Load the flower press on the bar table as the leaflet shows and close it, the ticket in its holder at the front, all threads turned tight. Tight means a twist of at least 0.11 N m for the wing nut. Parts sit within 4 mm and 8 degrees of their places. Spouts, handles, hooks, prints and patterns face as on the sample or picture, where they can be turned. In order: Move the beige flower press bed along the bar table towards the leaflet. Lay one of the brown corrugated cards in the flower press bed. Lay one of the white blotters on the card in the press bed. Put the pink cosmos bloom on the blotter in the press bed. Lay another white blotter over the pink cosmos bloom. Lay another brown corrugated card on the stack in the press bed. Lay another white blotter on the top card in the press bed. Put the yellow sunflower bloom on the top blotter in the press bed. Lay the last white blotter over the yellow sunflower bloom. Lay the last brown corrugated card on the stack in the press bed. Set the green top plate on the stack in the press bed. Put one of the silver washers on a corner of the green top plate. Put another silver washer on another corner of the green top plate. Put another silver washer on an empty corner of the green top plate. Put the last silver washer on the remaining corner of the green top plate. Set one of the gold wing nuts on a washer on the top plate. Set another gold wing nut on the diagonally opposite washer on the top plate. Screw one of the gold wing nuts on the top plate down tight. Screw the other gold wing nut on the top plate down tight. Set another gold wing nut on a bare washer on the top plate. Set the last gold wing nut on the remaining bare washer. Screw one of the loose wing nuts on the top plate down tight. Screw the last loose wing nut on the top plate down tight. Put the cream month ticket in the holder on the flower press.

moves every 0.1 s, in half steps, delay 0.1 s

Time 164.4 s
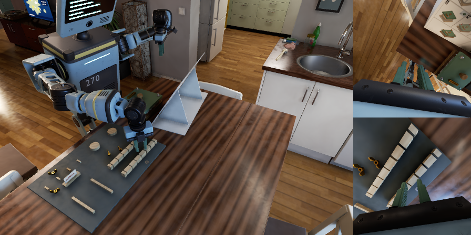C539 R462684420500600501592500539025e387628443 L478644586501600499484499401029e479625654

R505510463498490499500
R503504482
hold
hold
R500500500
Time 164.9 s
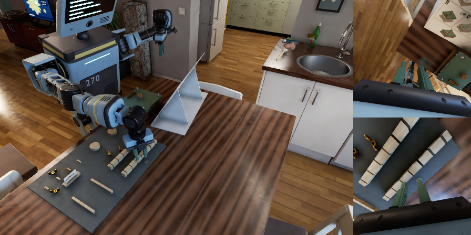C539 R463686413500600500590500544025e394631448 L478644586501600499484499401029e479625654

hold
B501500501
B506500506
B510500510
B508500507
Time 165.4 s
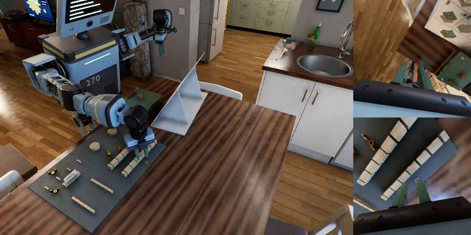C539 R465685414500600500589500545025e395631448 L478644587501600499485499401029e479625654

hold
hold
L492496503500500500500
hold
hold
